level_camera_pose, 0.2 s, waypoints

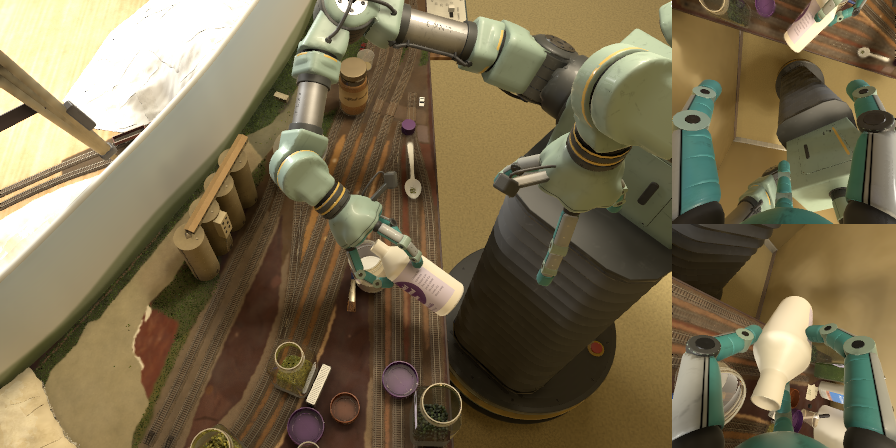R 83 928 425, 71 55 -43, -21 -42 -88, 59, tips 0 -36 146, 31 18 146, -36 19 146. L 253 673 367, 0 100 0, -69 0 73, 142, tips 0 82 147, 71 -41 147, -71 -41 147. Camera 2031, -3 88 48, 100 3 0
R521732356571555457479458412059t500500500i500500500m500500500 L563668342500600500431500573142t500500500i500500500m500500500

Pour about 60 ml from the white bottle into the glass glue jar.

R520731357574550456477457413044t499525491i474486488m533481485
